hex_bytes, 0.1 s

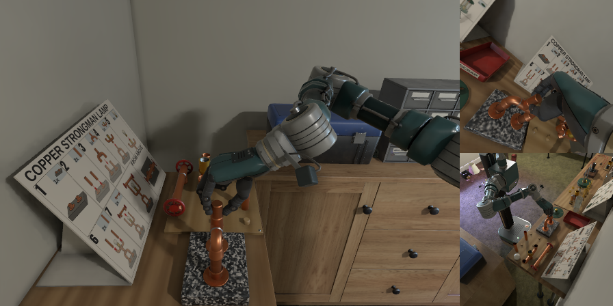R -13 341 420, -25 97 7, -97 -25 -4, 15, tips 14 30 124, 20 61 126, 4 59 126, -10 40 66, -22 39 60. Base. Camera 1327, 1 46 89, 100 -3 0

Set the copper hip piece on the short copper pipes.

8068087F7800800800D4F80080080080081D8017FE81D806800800800800800800800800800
